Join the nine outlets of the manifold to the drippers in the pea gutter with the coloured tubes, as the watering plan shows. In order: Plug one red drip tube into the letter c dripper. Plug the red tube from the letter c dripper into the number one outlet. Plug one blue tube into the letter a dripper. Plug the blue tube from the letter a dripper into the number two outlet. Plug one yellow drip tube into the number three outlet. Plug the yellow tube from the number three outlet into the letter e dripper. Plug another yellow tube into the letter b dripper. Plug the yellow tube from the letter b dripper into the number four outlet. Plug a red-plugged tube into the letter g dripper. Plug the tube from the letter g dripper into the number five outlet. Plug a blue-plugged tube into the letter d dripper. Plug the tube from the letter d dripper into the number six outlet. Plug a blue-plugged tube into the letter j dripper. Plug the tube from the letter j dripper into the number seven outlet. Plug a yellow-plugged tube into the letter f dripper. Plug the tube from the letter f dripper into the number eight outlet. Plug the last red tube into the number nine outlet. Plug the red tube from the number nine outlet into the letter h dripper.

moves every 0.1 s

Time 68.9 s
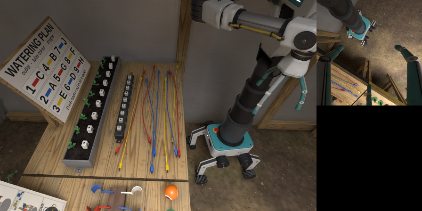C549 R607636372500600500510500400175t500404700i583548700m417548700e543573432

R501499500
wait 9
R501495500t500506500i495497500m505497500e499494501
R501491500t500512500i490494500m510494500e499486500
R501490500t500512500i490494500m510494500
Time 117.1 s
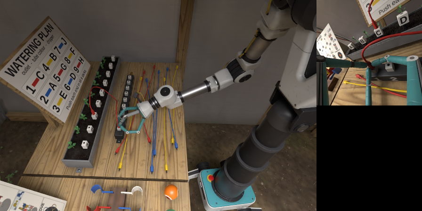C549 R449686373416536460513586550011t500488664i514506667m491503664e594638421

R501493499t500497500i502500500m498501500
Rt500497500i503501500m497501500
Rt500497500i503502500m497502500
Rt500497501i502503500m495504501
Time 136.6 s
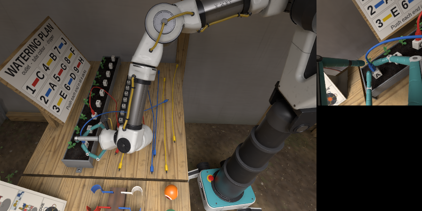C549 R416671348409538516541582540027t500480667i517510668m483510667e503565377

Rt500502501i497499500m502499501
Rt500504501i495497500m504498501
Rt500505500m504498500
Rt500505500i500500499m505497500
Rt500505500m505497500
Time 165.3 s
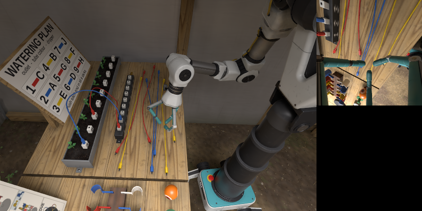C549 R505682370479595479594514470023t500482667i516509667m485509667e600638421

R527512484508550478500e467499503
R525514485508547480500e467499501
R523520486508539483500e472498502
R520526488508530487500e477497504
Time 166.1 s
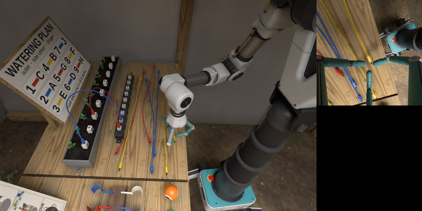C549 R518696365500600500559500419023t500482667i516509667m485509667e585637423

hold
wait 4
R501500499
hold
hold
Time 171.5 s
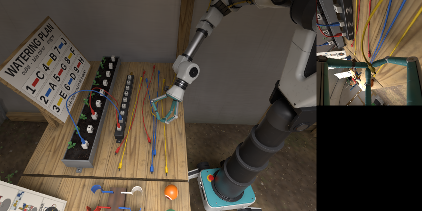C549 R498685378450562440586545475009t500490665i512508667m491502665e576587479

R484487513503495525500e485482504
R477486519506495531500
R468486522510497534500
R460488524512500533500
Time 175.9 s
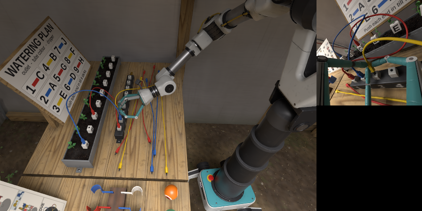C549 R446683396411528464511590543010t500489667i512507668m491501666e568608462

R505501499510497496500i493496497
R507501499514496494500
R509501499515496494500
R508501499512496495500
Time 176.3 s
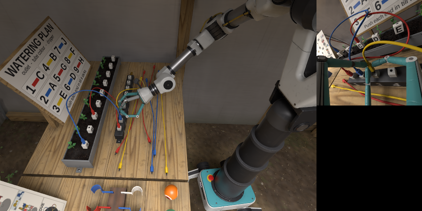C549 R447684396414538465514582555010t500488667i512507668m491501667e571608463

hold
hold
hold
hold
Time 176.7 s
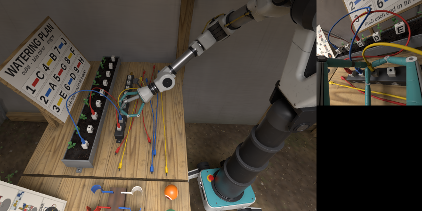C549 R448684396416541465514580559010t500488666i512507668m491501667e574610463

hold
R505502500t500504498i493495496m506502496
R506503500t500508496i488493493m510499493
R506505500t500510494i485491491m513498491
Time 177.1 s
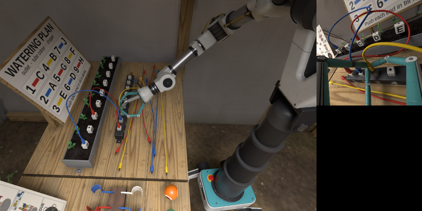C549 R448684396415541465514580559009t500489665i511507668m491501667e574610463

R505507500t500510495
R504508499t500509496
R504510499t500508497
R505511500
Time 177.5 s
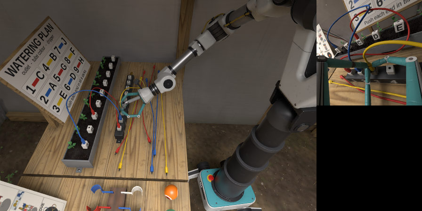C549 R449686396415541465514580559008t500490664i512507668m493499666e573609463

R505509500
R505508500
R504508499
R503507498
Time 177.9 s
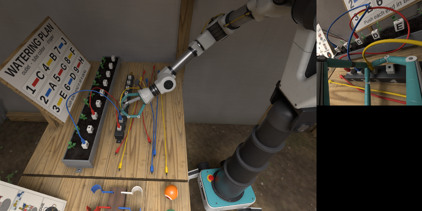C549 R449687396415541466514580559008t500490665i513506668m494497665e572609463

R502507499
R502505500t500509496m508501495
R502505501
R503505501
R503505500
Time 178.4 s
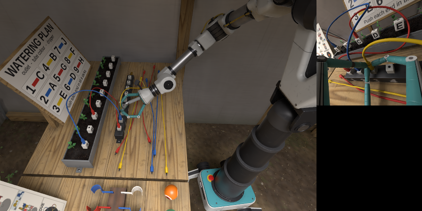C549 R449687396415541466514580559008t500490665i513505667m495497665e572609463

hold
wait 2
R502501500
R501498500m507500495
R501496500t500505498i488496494m503503497
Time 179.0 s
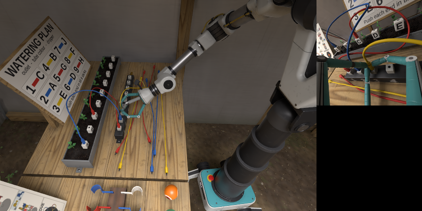C549 R449687396416541466515579559008t500490664i513506667m494497666e573609463

R501496499t500497501i497501498m495508500
R502495499t500491503i504503500m489511502
R502494499t500490503i505503500m489511502
Rt500492503i505503500m492510502
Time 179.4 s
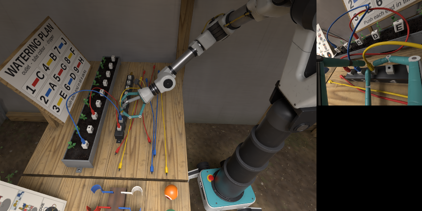C549 R449686396416541465515580559022t500482667i516509667m485505666e574609463

Rt500498500i502502500m495509501
Rm497508501
Ri499500500
hold
Rm501505501
hold
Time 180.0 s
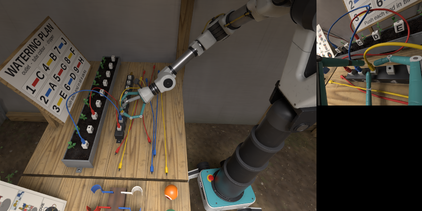C549 R449685396416541465515580559029t500480667i517510667m479511667e574610463

R503498500m502505501
R506497501m503504501
R512495504m504504501
R519492507
R527488511m505504499e516484519
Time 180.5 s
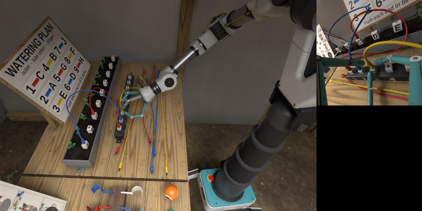C549 R451685397416541466515580559029t500480667i517510667m483515669e576609464

R530483510m500497499e518481521
R525487507m499495499e514483517
Re507489511
hold
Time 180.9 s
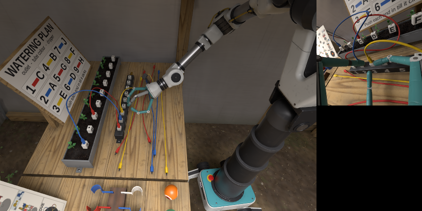C549 R459681401416541465515580559028t500480667i517510667m482510668e582604469

hold
R502497497
hold
hold
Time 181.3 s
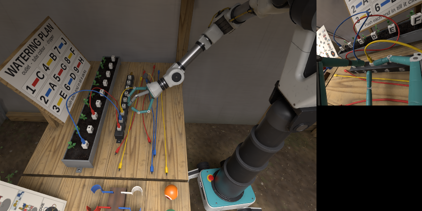C549 R459681401416541465515580559028t500480667i517510667m482510668e582604470

hold
R502488498t500502500i498499500m502499500
R503476499t500502499i497498499m503498499
R506463499t500502500i499499500m502499500
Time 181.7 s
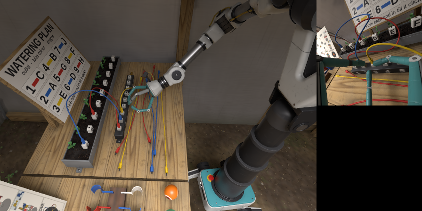C549 R459677401416541465515580559023t500481667i515509667m484509667e583604470

R510455499t500503499i497498498m503498498
R514451499t500500501i500500501m500500501
R516451499i501500501
R517456499t500499501
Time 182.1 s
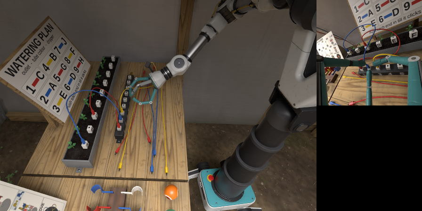C549 R463663401416541465515580559022t500482667i515509668m485509668e584594477

R515463499
R511475498
R506485498
hold
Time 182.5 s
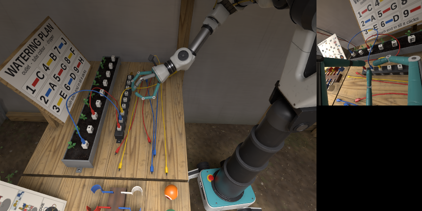C549 R467656401416541465515580559023t500482668i516509668m485509668e584585481

hold
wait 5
R500497498
hold
hold
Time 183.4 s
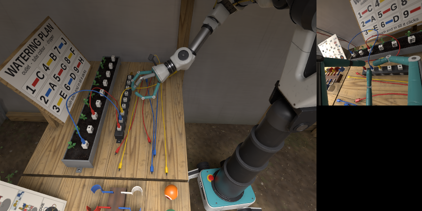C549 R466655401416541465515580559023t500482668i516509668m485509668e584585482

R501498498
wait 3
R500498496
R500499494500498500500
R500500491501496499500e495498500
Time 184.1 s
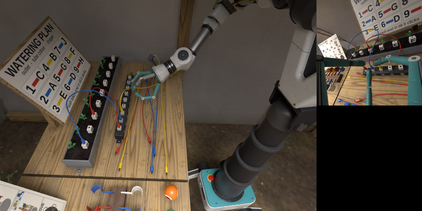C549 R466655400416541465514580559023t500482668i516509668m485509668e584585481

R500501488502493499500e492496500
R500502485503491498500e489493501
R500503483504489498500e488494500
R501504482505487497500e486493500
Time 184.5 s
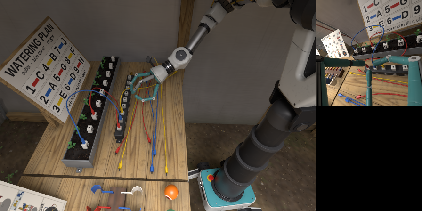C549 R466657396420544458510578562023t500482668i516509668m485509668e581584481

R501506482506485496500e484492500
R502507483508484496500e483491500
R503508485509483495500e482490500
R504510489511482494500
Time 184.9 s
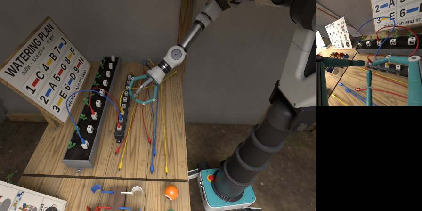C549 R467660391430551449502572569023t500482668i516509668m485509668e575581481

R505511494512482493500
R506512499514482492500
R507512506515483491500e482484500
R507513514516483490500e482483500
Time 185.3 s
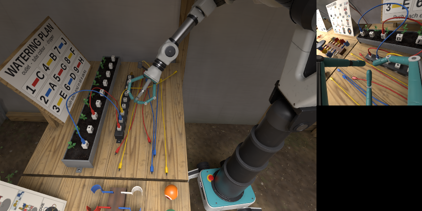C549 R470666392445563446493562578023t500482668i516509668m485509668e569577482

R508513523518484489500e484480501
R508512531519485489500e485479501
R509510539519487488500e488478502
R509509546520489488500e489478502
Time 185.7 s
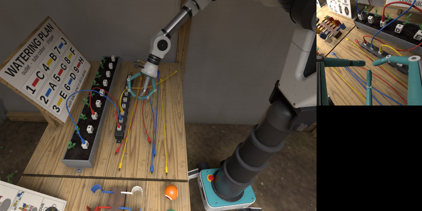C549 R473671402461579452486547587023t500482668i516509668m485509668e564570482

R509506553520491487500e491478502
R509502558520493487500e492478502
R509499560520495487500e494479502
R510496561519496488500e495479502
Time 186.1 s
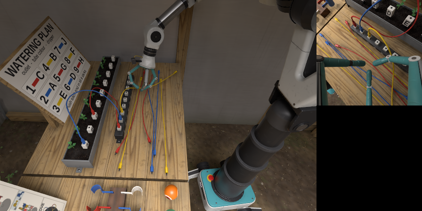C549 R476673419475590465484532593023t500482668i516509668m485509668e562563483

R511493561519498488500e497481502
R512490559517499488500e498482502
R512488556516500489500e500485502
R512487551515501490500e498486501
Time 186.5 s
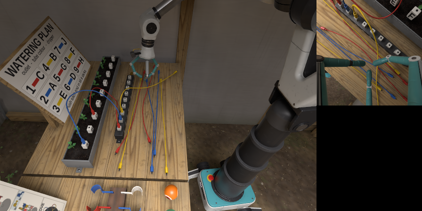C549 R481672441488598484486514598023t500482668i516509668m485509668e561557484

R511487546513501491500
R511487541511502492500
R510489534509502493500
R509490527508502494500e498494500
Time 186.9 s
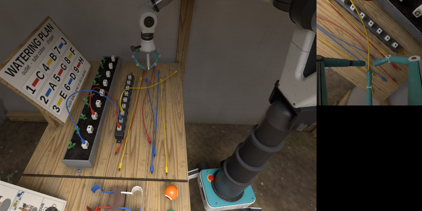C549 R485668455496600495488504599023t500482668i516509668m485509668e562554484

R507492520506501495500
R505493512
R503495506
R502497502
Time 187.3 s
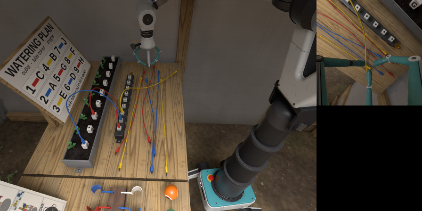C549 R486667459500600499489501599023t500482668i516509668m485509668e562552484

R501498500501500500500
hold
hold
hold
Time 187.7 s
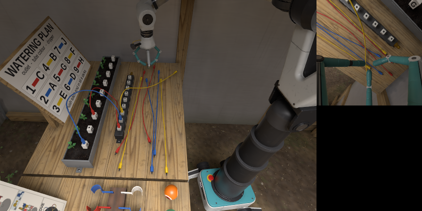C549 R486667459500600500489500599023t500482668i516509668m485509668e562552484

hold
hold
R502499499
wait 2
R512502505501502500500
R522505511502505499500
R534510518503508498500
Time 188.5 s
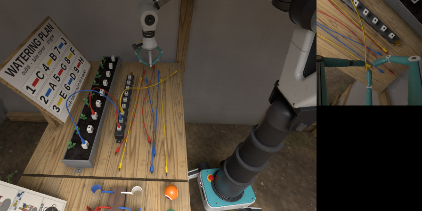C549 R490668461501600501492499600023t500482668i516509668m485509668e564552485

R543513524503510498500
R550517529504511498500
R555522534504511498500
R556528537504510498500
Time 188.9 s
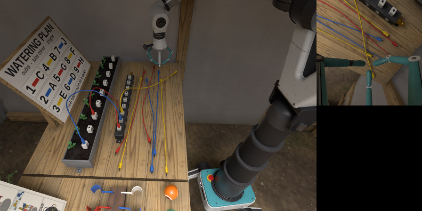C549 R505674471503600505503495600023t500482668i516509668m485509668e573551488

R554535539503508498500
R549539540503507498500
R544541539502505499500
R539537536502504499500
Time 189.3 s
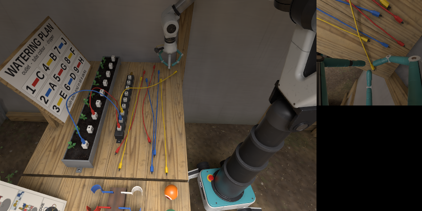C549 R520686484506600507510492599023t500482668i516509668m485509668e579551489

R535533532502504500500
R529527526
R524522521501502500500
R516514513
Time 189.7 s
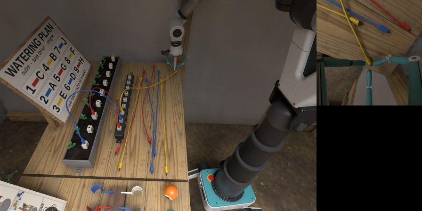C549 R529696492506599508513491599023t500482668i516509668m485509668e580552489

hold
hold
R502499499
hold
hold
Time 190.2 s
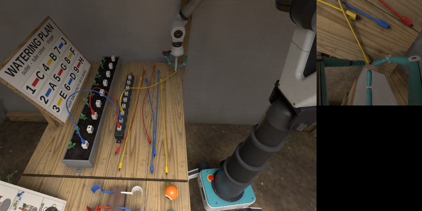C549 R531697493506599508514491599023t500482668i516509668m485509668e580553489

R500507494500503500500
R499514491499504501500
R498520489499505501500
R498520490499504501500
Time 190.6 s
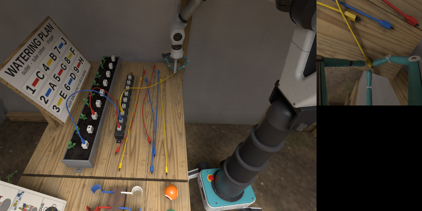C549 R530701491506600507518492598023t500482668i516509668m485509668e578555489

R499517492
R501513495
R501508497
hold
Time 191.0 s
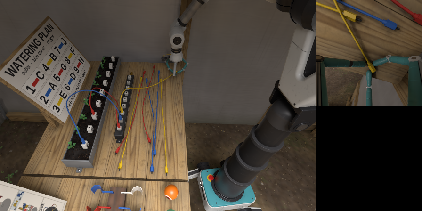C549 R530705490506600507519492598021t500484666i516509667m485509668e574557487

hold
Rt500502502i496498500m505497499
hold
Rt500502502i496498500
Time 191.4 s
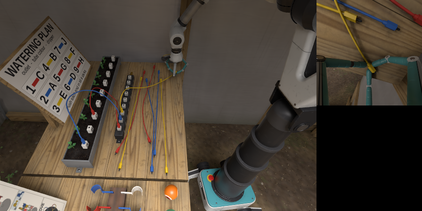C549 R529705490505600506519493598015t500487665i513508667m488506667e574557487

Rt500502502i501500500m500501500
Rt500502502
Rt500499501i498498499m503499499
Rt500499500i494496498m506496497
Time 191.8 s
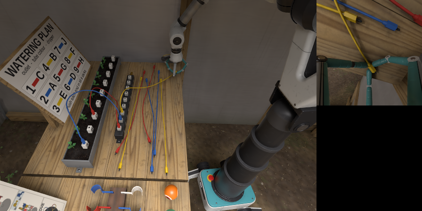C549 R529705490505600507519493598014t500489665i513507667m489506667e574557487

Ri494497498
R502499500t500501500m505498498
R502495500t500501501m504500499
R502490499
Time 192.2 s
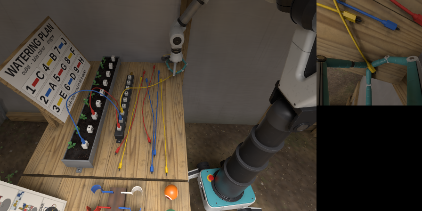C549 R529705490506600507519492598012t500488665i512507667m490505667e574557487

R501484499
R500478497
R499473496
R500475496
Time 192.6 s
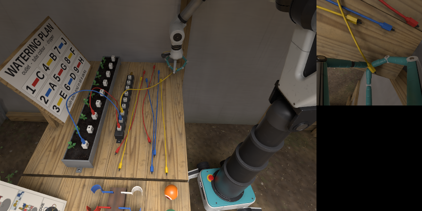C549 R529699490506600507519492598012t500488666i512507667m490505667e577555489

R500482496t500502499
hold
hold
Rt500501499
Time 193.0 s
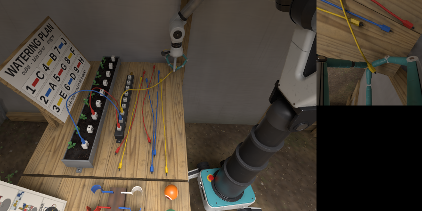C549 R529696489506600507519492598012t500489666i512507667m490505667e580553489

hold
hold
R494493493498502504500t500503498i492497496m506498497
R487488487496504508500t500505497i490495495m508497496
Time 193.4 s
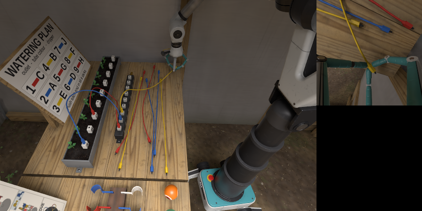C549 R528696489504600506520493598011t500489665i512507667m490504667e580553489

R478481480494507513500
R472477475492508516500m508498496
R465472470490509519500
R460469466488510521500
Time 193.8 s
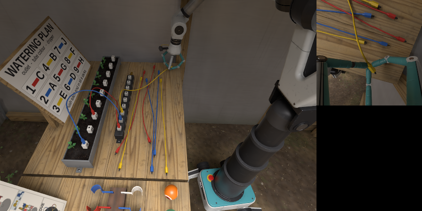C549 R517689481488599498528506596009t500490664i512507667m491503666e585550490

R457467464487511522500m508499497
R456466463487512522500
R455465462487512522500m508500497
R455464461487511521500
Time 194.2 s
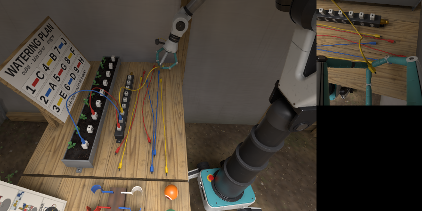C549 R501679470464593488536526589009t500490664i512507667m491504666e589547490

R454464460487511521500t500505498i490494495m508497495
R455466461487511519500
R461472465488510517500
R468479470490509513500
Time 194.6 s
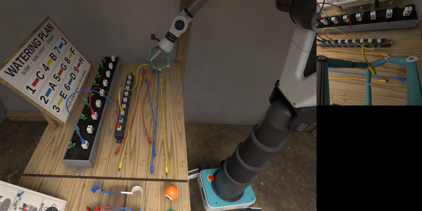C549 R488670460447583482539543581008t500491664i512507667m492502665e589548490

R474484475492508511500m508498497
R477485477493508509500
R479486478493508509500
R479486478493508509500
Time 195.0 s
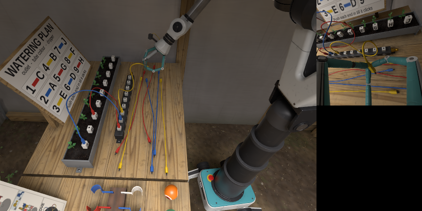C549 R478666454436574481541555573008t500491664i512507667m492502665e587550490

R479487478493508509500e487507498
R478487478493508509500
R478488478492508508500
R472486473491510510500e472504495
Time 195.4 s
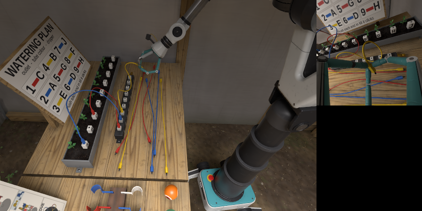C549 R470662449428566481542564565008t500491664i512507667m492502665e582552490

R463484467489514512500e460505492
R455482461487516515500e453509488
R450482460486518516500e449517484
R449481461487519516500e453525482
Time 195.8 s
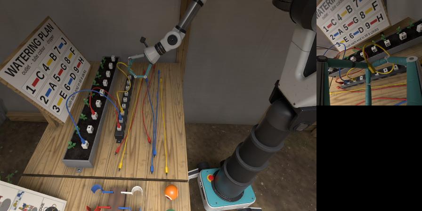C549 R455656438416552486540578548008t500491664i512507667m492502665e569554487

R450482461488520516500e453531478
R450488463491519516500
R450497468496517515500
R451510476502514513500
